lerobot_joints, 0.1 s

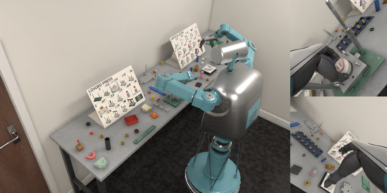R joints 77 74 -31 124 80 -99 41, 429 -351 299, 0 0 -100, 100 1 0, 96, tips 15 -12 123, 21 106 124, 4 106 125. L joints 106 16 -110 118 49 -75 101, 443 -3 79, 0 0 -100, -98 20 0, 50, tips 16 -13 125, 20 -78 125, 4 -77 126. Torso joints 287. Base. Camera -450 1385 1388, 51 -57 -64, -75 -66 0
{"right_j1.pos": 77.3, "right_j2.pos": 74.2, "right_j3.pos": -30.5, "right_j4.pos": 123.8, "right_j5.pos": 80.3, "right_j6.pos": -99.4, "right_j7.pos": 40.9, "right_grip.pos": 100, "right_thumb_x.pos": 15.0, "right_thumb_y.pos": -12.0, "right_thumb_z.pos": 123.1, "right_index_x.pos": 21.2, "right_index_y.pos": 105.6, "right_index_z.pos": 124.3, "right_middle_x.pos": 4.0, "right_middle_y.pos": 106.3, "right_middle_z.pos": 125.3, "left_j1.pos": 105.5, "left_j2.pos": 15.9, "left_j3.pos": -109.7, "left_j4.pos": 118.1, "left_j5.pos": 49.4, "left_j6.pos": -74.7, "left_j7.pos": 101.3, "left_grip.pos": 52, "left_thumb_x.pos": 16.1, "left_thumb_y.pos": -13.2, "left_thumb_z.pos": 124.5, "left_index_x.pos": 20.1, "left_index_y.pos": -78.4, "left_index_z.pos": 125.2, "left_middle_x.pos": 4.3, "left_middle_y.pos": -77.3, "left_middle_z.pos": 125.7, "t1.pos": 287.4, "forward.pos": 0.0, "left.pos": 0.0, "turn_left.pos": 0.0}

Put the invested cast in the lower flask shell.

{"right_j1.pos": 77.3, "right_j2.pos": 74.2, "right_j3.pos": -30.5, "right_j4.pos": 123.8, "right_j5.pos": 80.4, "right_j6.pos": -99.4, "right_j7.pos": 40.9, "right_grip.pos": 100, "right_thumb_x.pos": 15.0, "right_thumb_y.pos": -12.0, "right_thumb_z.pos": 123.1, "right_index_x.pos": 21.2, "right_index_y.pos": 105.6, "right_index_z.pos": 124.3, "right_middle_x.pos": 4.0, "right_middle_y.pos": 106.3, "right_middle_z.pos": 125.3, "left_j1.pos": 105.1, "left_j2.pos": 15.9, "left_j3.pos": -109.9, "left_j4.pos": 118.1, "left_j5.pos": 48.7, "left_j6.pos": -74.8, "left_j7.pos": 101.6, "left_grip.pos": 36, "left_thumb_x.pos": 16.5, "left_thumb_y.pos": -33.2, "left_thumb_z.pos": 121.5, "left_index_x.pos": 19.6, "left_index_y.pos": -65.4, "left_index_z.pos": 123.3, "left_middle_x.pos": 4.2, "left_middle_y.pos": -69.9, "left_middle_z.pos": 123.4, "t1.pos": 287.4, "forward.pos": 0.1, "left.pos": 0.0, "turn_left.pos": 0.0}
